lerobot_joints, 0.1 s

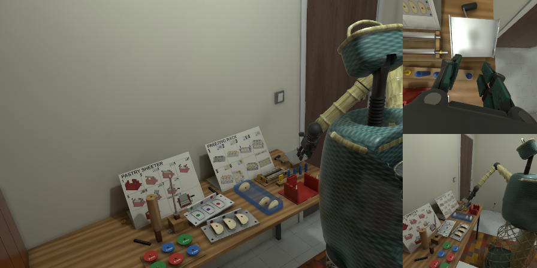R joints 128 49 19 118 56 40 97, 712 -385 134, 45 -11 -89, -25 -97 -1, 46. Torso joints 741. Base. Camera -506 886 1046, 83 -41 -39, -48 -87 -11
{"j1.pos": 127.7, "j2.pos": 48.5, "j3.pos": 19.4, "j4.pos": 118.3, "j5.pos": 55.5, "j6.pos": 39.7, "j7.pos": 97.4, "grip.pos": 41, "t1.pos": 740.6, "forward.pos": 0.0, "left.pos": 0.0, "turn_left.pos": 0.0}

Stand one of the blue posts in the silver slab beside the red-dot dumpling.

{"j1.pos": 127.7, "j2.pos": 48.6, "j3.pos": 18.8, "j4.pos": 117.8, "j5.pos": 55.2, "j6.pos": 40.1, "j7.pos": 96.9, "grip.pos": 41, "t1.pos": 740.6, "forward.pos": 0.1, "left.pos": 0.0, "turn_left.pos": 0.0}
